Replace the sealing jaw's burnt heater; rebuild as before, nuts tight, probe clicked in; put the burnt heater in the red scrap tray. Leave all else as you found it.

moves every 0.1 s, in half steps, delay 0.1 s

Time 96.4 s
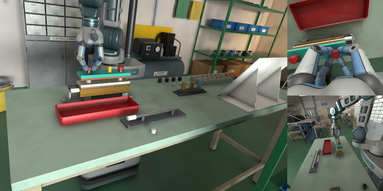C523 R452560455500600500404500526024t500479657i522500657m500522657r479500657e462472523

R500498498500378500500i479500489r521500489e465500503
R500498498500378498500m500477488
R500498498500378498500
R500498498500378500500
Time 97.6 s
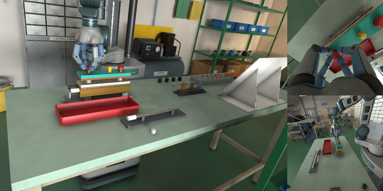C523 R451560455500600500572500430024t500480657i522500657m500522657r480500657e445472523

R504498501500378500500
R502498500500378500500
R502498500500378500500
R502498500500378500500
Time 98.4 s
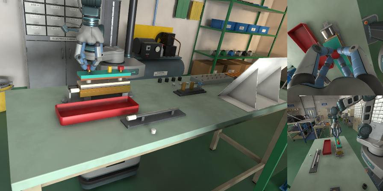C523 R452559455500600500554500584023t500480657i522500657m500522657r480500657e439472523

hold
hold
hold
hold
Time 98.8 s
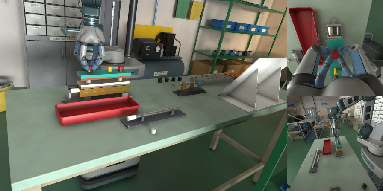C523 R452559455500600500524500597023t500480657i522500657m500522657r480500657e438472523

R497482504500512500500
R494470511500528500500
R488478526500556500500t500513493i479501489m499477487r521501488
R482496538500580500500i479501489m499477487r521501488e488500537
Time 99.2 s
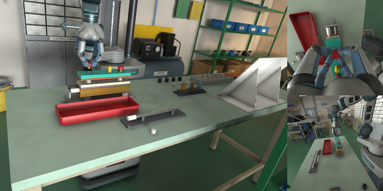C523 R451556457500600499537501593023t500480657i522500657m500522657r480500657e437472525

R477506543502594500500i479501489m499477487r521501488
R477508545500598498500t500513494i479501489m499477488r520501489
R479510545500600500500i479501489m499477488r520501489
R479510545502600500500i479501489m499477488r520501489
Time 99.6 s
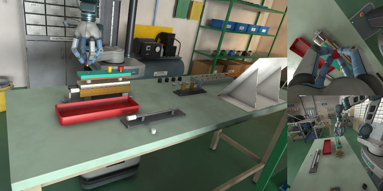C523 R447557466500600499587500549023t500480657i522500657m500522657r480500657e436473534

R477510543502600500500i479501489m499477488r520501489
R478512541500600500500i479501489m499477488r520501489
R480518539500602500500i479501489m499477488r521501489
R484524536502602500500i479501489m499477488r521501489
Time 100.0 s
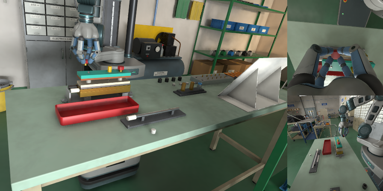C523 R442559475500600499598500479024t500480657i522500657m500522657r480500657e436475543

R488532528502600500500i479501489m499477487r520502489
R488538523500598500500i479502489m499477487r520502489
R492544515500594500500i479502489m499477487r521502489e488496496
R497550510500588500500i479502489m499477488r521502489e449484478
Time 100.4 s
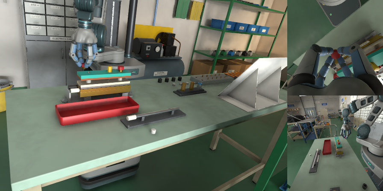C523 R439567480500600500559500420023t500480657i522500657m500522657r480500657e441477548

R495558505500588500500i479502489m499477488r521502489e439478462
R500564502500594500500i479502489m499477488r521502489e455482451
R502568500500582498500i479502489m499477487r521502489e472488443
R500570500498556498500i479502489m499477487r521502489e487494441
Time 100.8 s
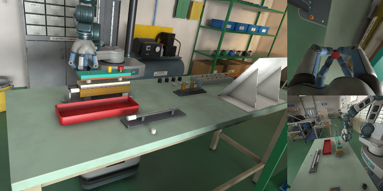C523 R439579481499600501499501400023t500480657i522500657m500522657r480500657e431473541

R500562500498528500500i479502489m499477487r521502488e494498448
R502546500498510500500i479502489m499477487r521502488e496502459
R500526500i479502489m499477487r521502488e497504477
Ri479502489m499477487r521502489
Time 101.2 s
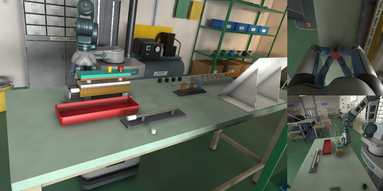C523 R439591481500600500479500402023t500480657i522500657m500522657r480500657e429472530

R500502500i479502489m499477487r520502489
Ri479502489m499477488r520502489
Ri479502489m499477488r521502489
Rt500509496i485501493m499484492r515501493
Rt500503499i495500498m500495498r504500498
Rt500499500i501500500m500501500r499500500
Rt500497500i503500500m500503500r497500500
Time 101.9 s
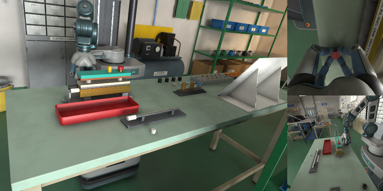C523 R439591481500600500480500402026t500479657i523500657m500523657r479500657e429473529

R500496500t500494500i505500500m500505500r494500500
R500476500t500491500i508500500m500508500r491500500
R502452500500504500500t500493500i506500500m500506500
R504432499500522500500i503500500m500503500r496500500
R507422497500542500500
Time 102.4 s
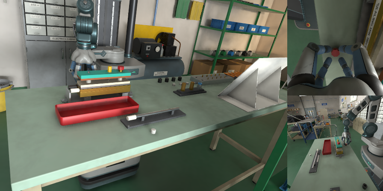C523 R439586481500600500479500402041t500470657i530500657m500530657r471500657e428472534

R510408498502570500500
R516396498502592500500e489506549
R527394496502604500500e491508535
R539406494500604500500e498508516
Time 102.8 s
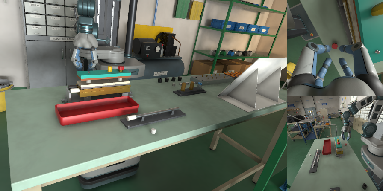C523 R441568481500600500438500422042t500469657i531500657m500530657r470500657e426473545

R566430490500604500500e507504493
R591454487502602500500e515502470
R607478486502594498500e526500451
R616494485500586498500e535498445
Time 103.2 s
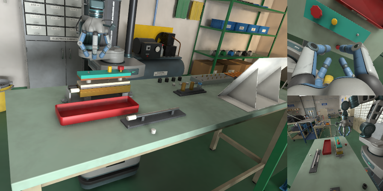C523 R454552479500600500401500485042t500469657i531500657m500530657r470500657e427474545

R616500485500582500500e541494442
R605506488500576500500
R576520491500556498500
R547534495500534498500
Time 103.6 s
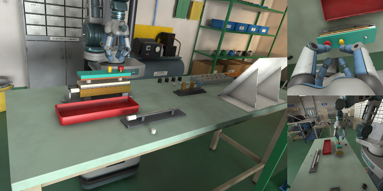C523 R477552476499600500409499542042t500469657i531500657m500530657r470500657e435473533

R519544497500516500500
R504544499
R500528500
hold
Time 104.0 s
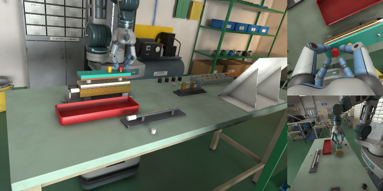C523 R483560476499600501417499556042t500469657i531500657m500530657r470500657e440473528

hold
hold
Rt500511500i489500500m500489500r511500500
hold
Rt500511500i489500500m500490500r510500500
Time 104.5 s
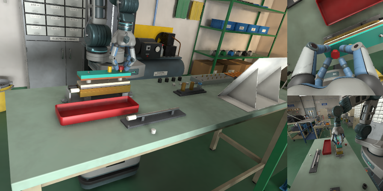C523 R483561476500600500417500556039t500471657i529500657m500529657r471500657e440473528

Rt500504498i491500496m500491496r509500496
Rt500513492i477500487m500476486r522500487
R500502500500492500500t500521486i465500476m500464475r534500476
R500500500500450498500t500522486i465500475m500464475r534500476
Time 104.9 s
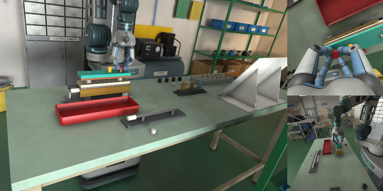C523 R483561476499600500417499556025t500479657i522500657m500522657r479500657e440473528

R500498500500406498500i465500475m500464475r535500476
R500498500500384500500
R500498500500378500500
R500498500500378498500
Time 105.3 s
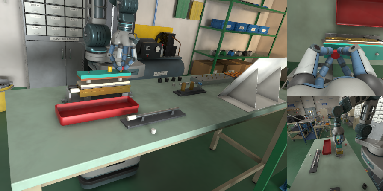C523 R483561476499600500400499504023t500480655i521500656m500521657r479500656e440473528

R500498500500378498500
R500498498500376498500
R500498498500376500500
R500498498500378500500
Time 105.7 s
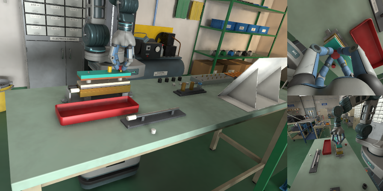C523 R483561476500600500433500425023t500480655i521500656m500521657r479500656e439472527

R500498498500378500500
R502498498502378498500
R502498498502378498500
R502498498500376500500
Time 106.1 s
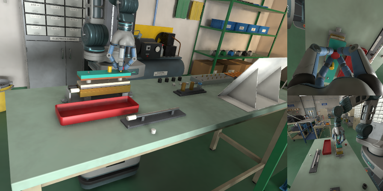C523 R483561476500600500515500401023t500480655i521500656m500521657r479500656e438472527

R502498500500376500500
R502498500500376500500
R502498500500378500500
R502498500500378500500
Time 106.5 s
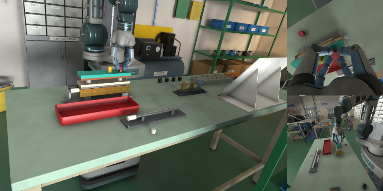C523 R483561476500600500586500449023t500480655i521500656m500521657r479500656e438472527

R502498500500376502500
R502498500500376502500
R502498500500378500500
R502498500500378500500
